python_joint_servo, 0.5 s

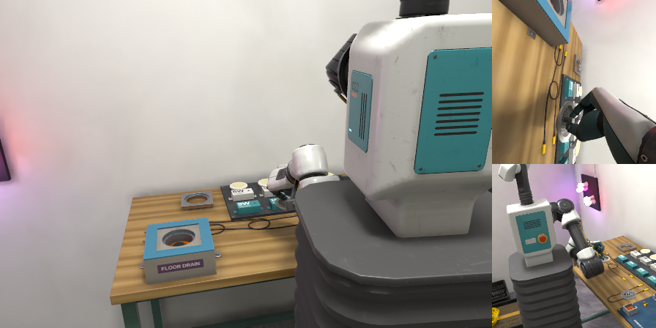R joints -49 9 141 -46 -85 29, 109 -392 949, -37 -53 -76, 83 -56 -1, 0, tips 15 36 125, 16 58 126, 7 44 67, -10 41 59, -21 40 54. Torso joints 425. Base. Camera 260 518 1384, -4 -94 -34, -100 5 -4
arm.servo_j([-0.852, 0.160, 2.463, -0.798, -1.479, 0.502])
arm.gripper.move(0.000)
arm.move_thumb(0.015, 0.036, 0.125)
arm.move_index(0.016, 0.058, 0.126)
arm.move_middle(0.007, 0.044, 0.067)
arm.move_ring(-0.010, 0.041, 0.059)
arm.move_little(-0.021, 0.040, 0.054)
torso.move(0.425)
base.move(0.000, 0.000, 0.000)

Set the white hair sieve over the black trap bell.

arm.servo_j([-0.731, 0.310, 2.425, -0.619, -1.303, 0.276])
arm.move_thumb(0.015, 0.044, 0.123)
arm.move_index(0.017, 0.051, 0.124)
arm.move_middle(0.006, 0.044, 0.067)
arm.move_little(-0.021, 0.040, 0.053)
